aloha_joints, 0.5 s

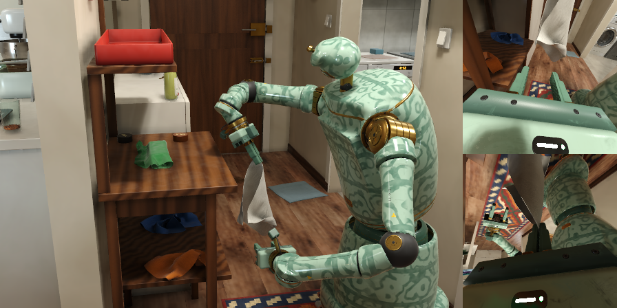R joints 118 41 -91 111 153 -96 135, 465 -92 786, -43 34 -84, -63 -78 1, 2. L joints 39 48 -48 93 153 -58 -93, 490 121 577, 7 -98 -18, -100 -7 -2, 44. Torso joints 70. Base. Camera 848 1419 1324, -18 -93 -31, -98 19 0
[0.687, 0.836, -0.839, 1.623, 2.674, -1.019, -1.617, 0.40, 2.063, 0.711, -1.586, 1.929, 2.679, -1.678, 2.363, 0.02, 0.070, 0.000, 0.000, 0.000]

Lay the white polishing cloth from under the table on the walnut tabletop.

[0.523, 0.533, -0.630, 1.503, 2.623, -1.078, -1.698, 0.40, 2.065, 0.712, -1.586, 1.930, 2.680, -1.678, 2.364, 0.01, 0.069, 0.000, 0.000, 0.000]
